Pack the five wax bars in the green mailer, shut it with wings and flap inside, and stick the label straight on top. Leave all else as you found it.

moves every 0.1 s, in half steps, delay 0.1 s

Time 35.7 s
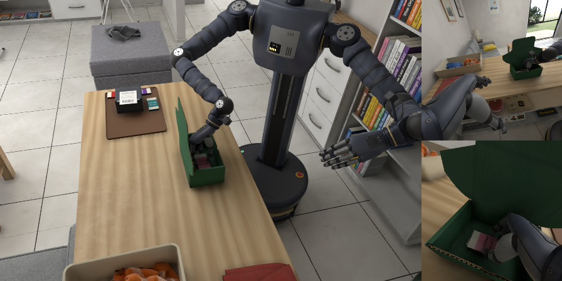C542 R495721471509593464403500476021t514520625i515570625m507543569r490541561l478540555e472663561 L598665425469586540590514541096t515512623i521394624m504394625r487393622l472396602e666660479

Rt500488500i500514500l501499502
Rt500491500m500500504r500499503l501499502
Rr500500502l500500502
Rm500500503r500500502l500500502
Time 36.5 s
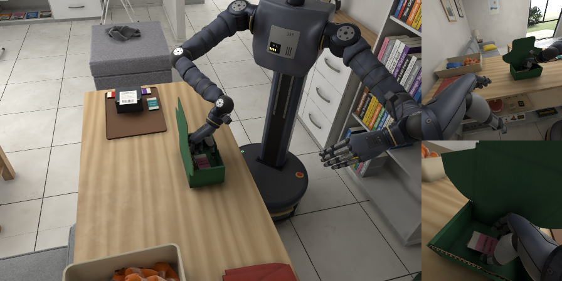C542 R495719471509593464403500476041t515508625i515585626m507543574r490540566l479539559e471663561 L598665425469586540590514541096t515512623i521394624m504394625r487393622l472396602e666660479

R500408502e484454497
R500408522e477456510
R499430558
R497456586
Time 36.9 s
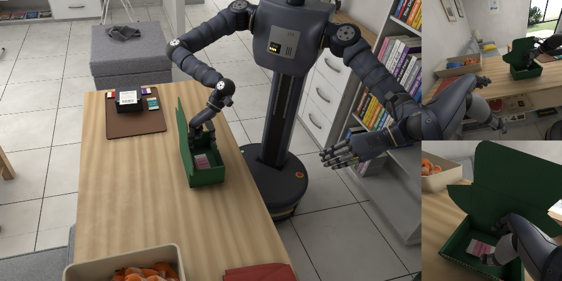C542 R495701474509593464403500476041t515508625i515585626m507543574r490540566l479539559e468654561 L598665425469586540590514541096t515512623i521394624m504394625r487393622l472396602e666660479

R492476602502504500500
R481490605502512500500e466494569
R469500604502520498500e470494572
R460510599504526496500e474498574
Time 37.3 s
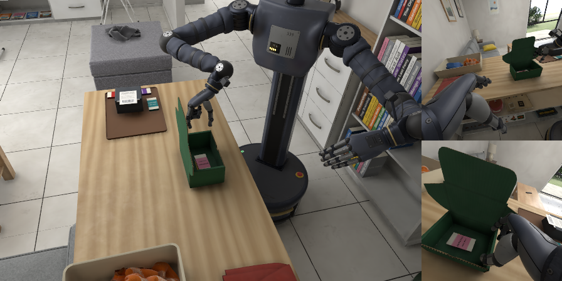C542 R492696496506593463402500482041t515508625i515585626m507543574r490540566l479539559e460652575 L598665425469586540590514541096t515512623i521394624m504394625r487393622l472396602e666660479

R450514594504532496500e480500571
R442518592504536498500e484500571
R440520589506536499500e488500569
R441520587506538499500e488496571
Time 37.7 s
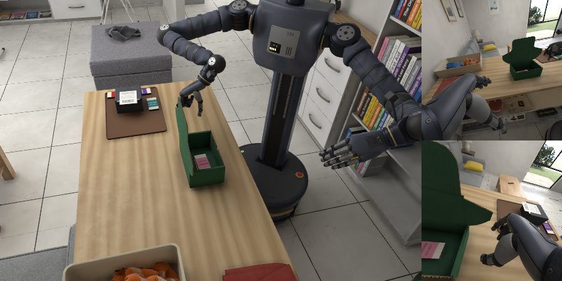C542 R480699516500594465400502507041t515508625i515585626m507543574r490540566l479539559e455651591 L598665425469586540590514541096t515512623i521394624m504394625r487393622l472396602e666660479

R441520587506538497500
R441520587504538496500
R439518585504538498500
R439518585506538499500
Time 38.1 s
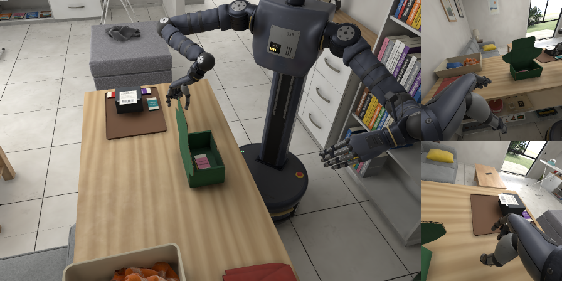C542 R467703536492595469406504535041t515508625i515585626m507543574r490540566l479539559e453650607 L598665425469586540590514541096t515512623i521394624m504394625r487393622l472396602e666660479

R441518585506538499500
R441518585504538498500
R441518585504538498500
R439518585504538498500
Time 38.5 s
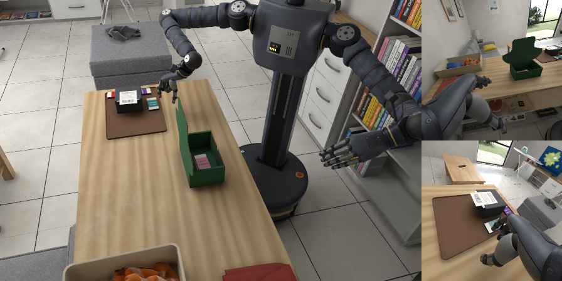C542 R453707555486596476420503560041t515508625i515585626m507543574r490540566l479539559e454647623 L598665425469586540590514541096t515512623i521394624m504394625r487393622l472396602e666660479

R439518585504538498500
R441518585504536496500
R441518585504536496500
R439518585504538498500
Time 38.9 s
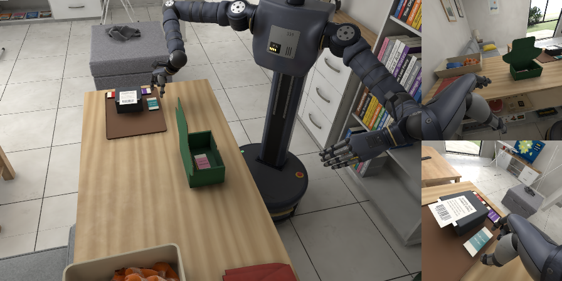C542 R439711574482597483440503580041t515508625i515585626m507543574r490540566l479539559e457641635 L598665425469586540590514541096t515512623i521394624m504394625r487393622l472396602e666660479

R439518585506538499500
R443516580504536498500
R448514572504532498500
R464510551502522498500
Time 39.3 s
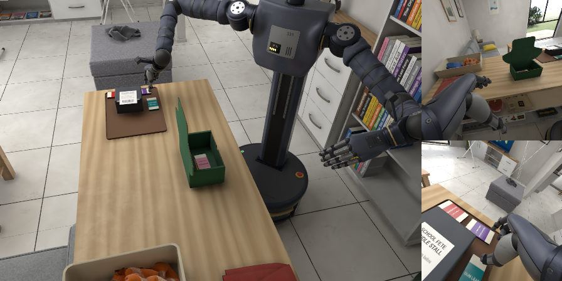C542 R428715590480598491462501593041t515508625i515585626m507543574r490540566l479539559e460637642 L598665425469586540590514541096t515512623i521394624m504394625r487393622l472396602e666660479

R484504523502510500500
hold
hold
hold
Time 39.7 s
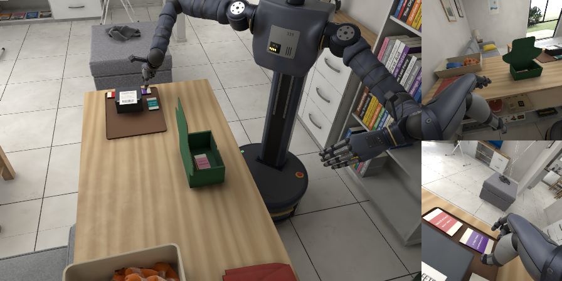C542 R423716597479598494472500596041t515508625i515585626m507543574r490540566l479539559e461636644 L598665425469586540590514541096t515512623i521394624m504394625r487393622l472396602e666660479

hold
R502524502498500498500t500503500i500496500
R504546504498502498500
R504546500
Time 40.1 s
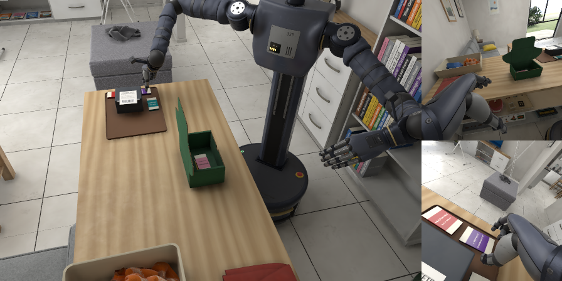C542 R423718597480598494472500596040t515508625i515584626m507543574r490540566l479539559e460636643 L598665425469586540590514541096t515512623i521394624m504394625r487393622l472396602e666660479

R502532496t500499500
R503520492t501505499i501494499m500500499r500500499
R503512490t500501500i500499500m499500500r499500500
Rt500505500i500495500
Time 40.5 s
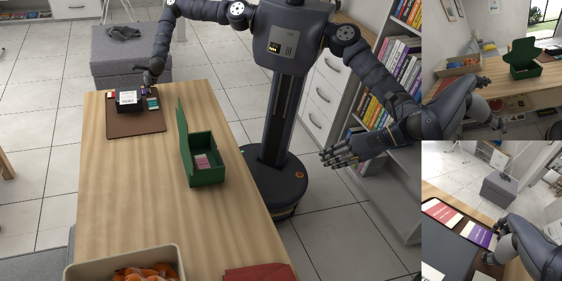C542 R424726596480598494473501596033t515513624i515578625m507543574r490540565l479539559e459639640 L598665425469586540590514541096t515512623i521394624m504394625r487393622l472396602e666660479

Rt500499500i500503500r500500501
R500500500t501500500
Rt500499500
Rt500504500i500495500
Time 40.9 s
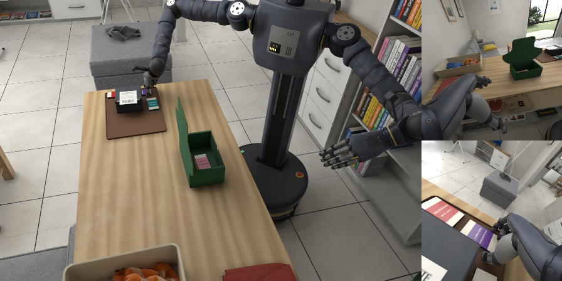C542 R424727596480598494473501596034t515513624i515580625m506543574r490540566l479539559e459640640 L598665425469586540590514541096t515512623i521394624m504394625r487393622l472396602e666660479

Rt500507500i500492500
R500502500502500500500i500494500m501500499r500500499
Rt501515498i501487498m501500497r500500497l500501498
Rt501522495i502480495l501500497
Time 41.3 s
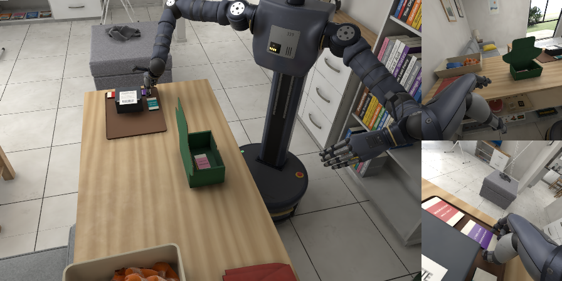C542 R424726595480598494473500596027t515517625i515575625m506543574r490540566l479539559e459640639 L598665425469586540590514541096t515512623i521394624m504394625r487393622l472396602e666660479

Rt501523495i502479495m500500497r500500497l501501497
Rt501524494i502477494m500500497r500500497l501501498
R500498502i503478495m500500497r500500497l500500498
R500478502m500500497r500500497l500500498
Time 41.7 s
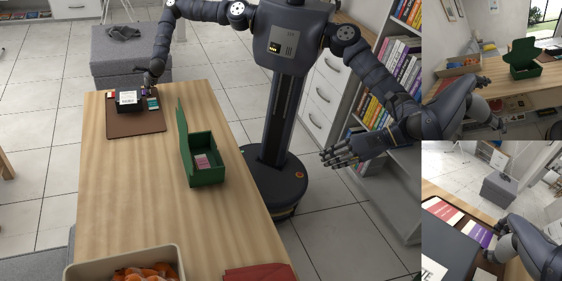C542 R424727595480598494473500596025t515519624i514574625m507543569r490540562l479540556e459640639 L598665425469586540590514541096t515512623i521394624m504394625r487393622l472396602e666660479

R502454500m500500497r500500497l500500498
R511430507500496500500
R523416512500490500500t502522495i502476494m500500497r500501498l500501498
R542418505500482500500
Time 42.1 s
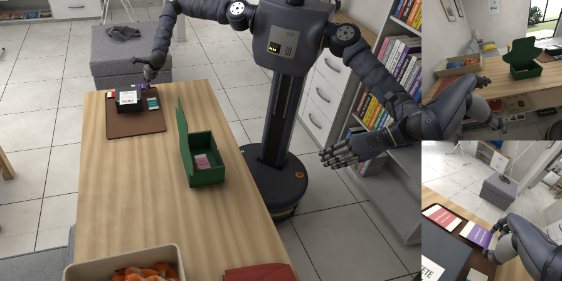C542 R425715597481598494471500596024t515520624i515575625m507543566r490540559l479540553e460636643 L598665425469586540590514541096t515512623i521394624m504394625r487393622l472396602e666660479

R555430488500472500500e521474538
R555452460500466500500m500501499r499501499l500501499
R552472434500464500500
R551486420500462500500
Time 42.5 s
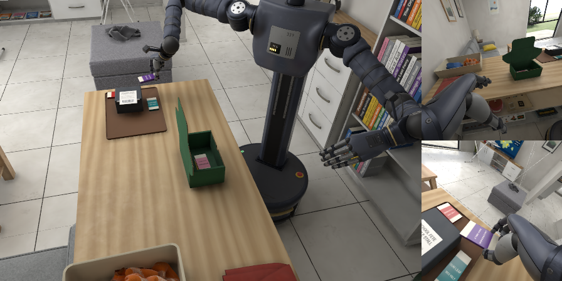C542 R437702591482598490450500587025t515519624i514574625m507544564r490541557l478541551e464631650 L598665426469586539590514541096t515512623i521394624m504394625r487393622l472396602e666660479

R553492414500462500500i504477494m500501499r500501499
R557498412500462500500e469534439
R559502413500464500500e470530431
R559502413500464500500e474536428
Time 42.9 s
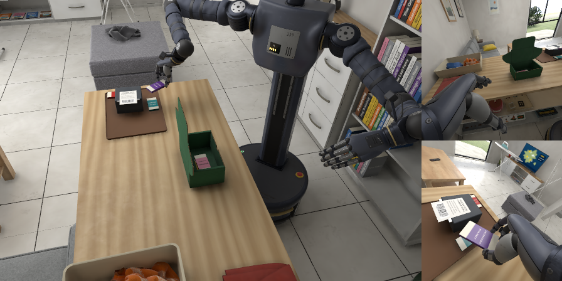C542 R448700575485598486430500572025t515519624i515574625m507545563r490542556l478542551e459637640 L598665425469586540590514541096t515512623i521394624m504394625r487393622l472396602e666660479

R561504413500464500500e479540420
R563502413500464500500
R563496413498464500500
R563494413498464500500
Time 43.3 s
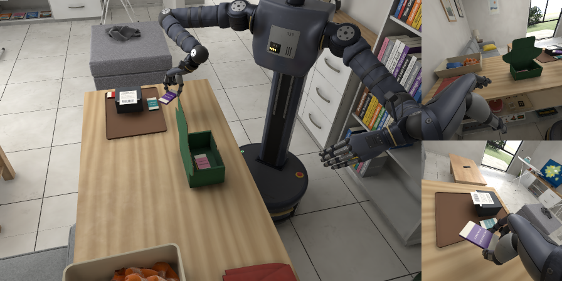C542 R461701555489598483413499550025t515519624i515574625m507545563r490542556l478542551e454646622 L598665425469586540590514541096t515512623i521394624m504394625r487393622l472396602e666660479

R563492413500464500500e495520409
R563490413500464500500e500510408
R561490413500464498500e507508410
R554492408500466498500e511506415
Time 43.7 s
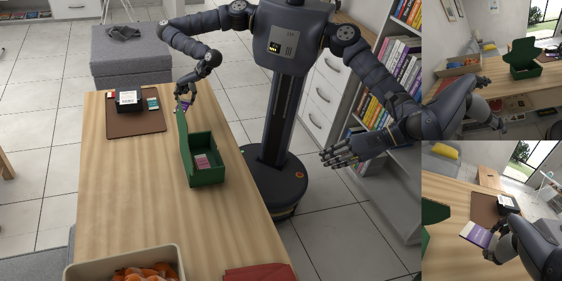C542 R477699534495598480402499521025t515519624i515574625m507545563r490542556l478542551e453651601 L598665425469586539590514541096t515512623i521394624m504394625r487393622l472396602e666660479

R544496403498470500500e513494417
R534500400498474500500e517482417
R527502396498478500500e520488423
R521502395500480500500e526494426
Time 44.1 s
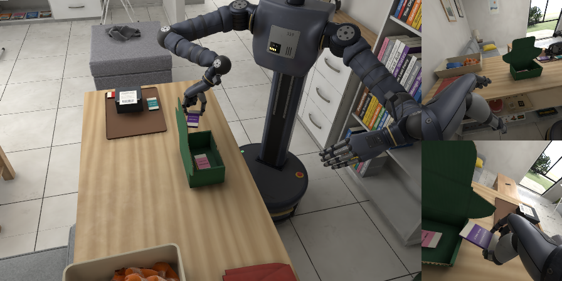C542 R486698515499598480400500501025t515519624i515574625m507545563r490542556l478542551e457650582 L598665425469586539590514541096t515512623i521394624m504394625r487393622l472396602e666660479

R517502395500480500500e528498434
R517504395498480500500e531498436
R517504397498482500500e533496439
R514504409498484500500e533498446
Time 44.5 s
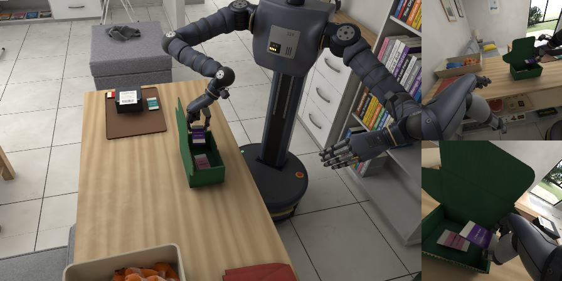C542 R491699491503598480401500486025t515519624i515574625m507545563r490542556l478542551e463649566 L598665425469586539590514541096t515512623i521394624m504394625r487393622l472396602e666660479

R510502427498488500500e528498458
R505500458498492500500
hold
hold
